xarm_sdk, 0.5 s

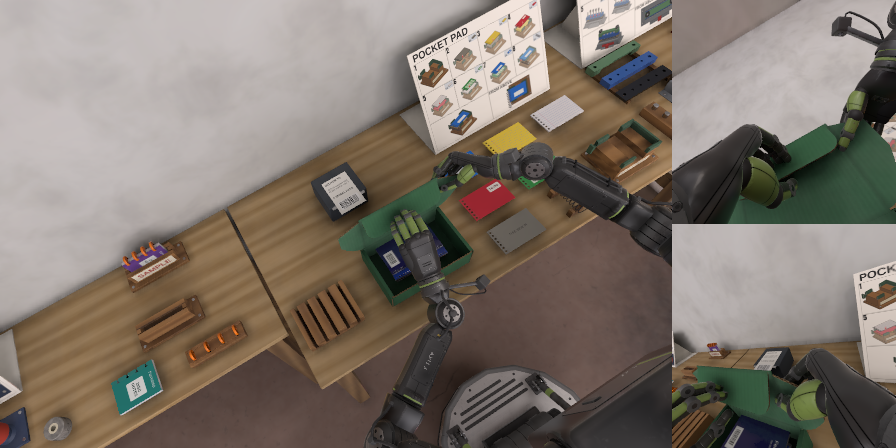R 611 -46 168, 1 84 -54, 100 4 8, 0, tips 14 41 124, 17 54 125, 4 53 124, -12 50 121, -27 50 110. L 571 56 170, 94 -19 -30, -30 0 -95, 26, tips 15 -27 124, 21 -65 125, 5 -71 125, -12 -68 121, -27 -69 109. Base. Camera 187 324 1070, 46 -12 -88, -49 -86 -15
right.set_servo_cartesian([610.7, -45.8, 168.4, 171.5, -57.2, 99.6])
right.set_gripper_position(0)
right.move_thumb(13.7, 41.4, 123.9)
right.move_index(16.6, 53.7, 125.5)
right.move_middle(3.9, 53.0, 124.2)
right.move_ring(-12.2, 50.0, 121.5)
right.move_little(-27.2, 50.1, 109.7)
left.set_servo_cartesian([570.9, 55.9, 169.7, -107.3, -3.3, -100.7])
left.set_gripper_position(232)
left.move_thumb(15.1, -26.9, 124.4)
left.move_index(21.3, -64.6, 125.0)
left.move_middle(4.5, -71.5, 125.5)
left.move_ring(-12.3, -67.8, 121.3)
left.move_little(-27.4, -69.3, 109.3)
base.move(0.0, 0.0, 0.0)

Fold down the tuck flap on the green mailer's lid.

right.set_servo_cartesian([610.0, -45.7, 168.1, 171.7, -57.1, 99.5])
right.set_gripper_position(2)
right.move_thumb(17.5, 67.4, 111.7)
right.move_index(19.6, 34.7, 116.5)
right.move_middle(3.9, 49.0, 122.2)
right.move_ring(-11.5, 46.0, 119.5)
right.move_little(-27.1, 50.1, 109.7)
left.set_servo_cartesian([574.6, 55.9, 164.6, -108.1, -3.4, -100.6])
left.set_gripper_position(198)
left.move_thumb(15.1, -27.0, 124.4)
left.move_index(20.8, -66.5, 125.5)
left.move_middle(4.5, -61.5, 124.5)
left.move_ring(-12.3, -66.8, 121.3)
left.move_little(-27.4, -69.2, 109.3)
